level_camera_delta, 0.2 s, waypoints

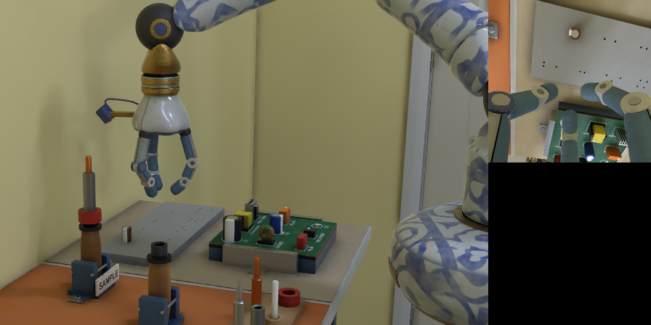R -125 341 1214, 1 100 -1, 57 0 82, 28, tips 0 -23 146, 19 11 146, -19 11 146. Base. Camera 455, 1 24 97, 100 -2 0

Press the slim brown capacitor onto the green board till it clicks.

R442550511501494501501t500500499i500500500m499500500 B500500500
